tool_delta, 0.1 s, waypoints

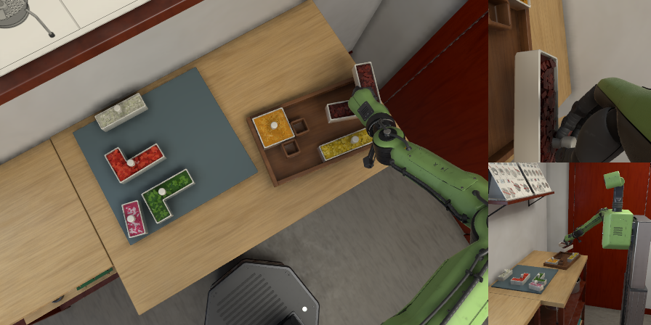R 343 929 344, 51 69 51, -72 2 69, 11, tips 16 32 124, 24 56 126, 6 59 125, -10 43 56. Base. Camera 1079, 0 98 18, 100 0 0

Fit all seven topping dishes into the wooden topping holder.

R503501507496500491489t504520493i497489495m500490495r500499501 B500500500
